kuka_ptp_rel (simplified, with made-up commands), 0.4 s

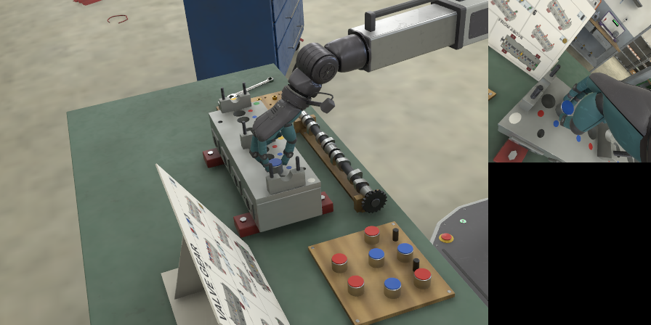R joints -9 91 208 -7 -54 12, 843 125 113, 1 0 -100, 100 0 1, 24, tips 15 29 122, 24 68 123, 6 67 123, -8 29 64, -17 31 56. Torso joints 626. Base. Camera 1156 1193 850, -19 -82 -55, -95 29 -12

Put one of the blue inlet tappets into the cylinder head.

PTP_REL {A1 -0.06, A2 -0.70, A3 -0.1, A4 -0.11, A5 0.68, A6 0.18}
GRIP(9.2)
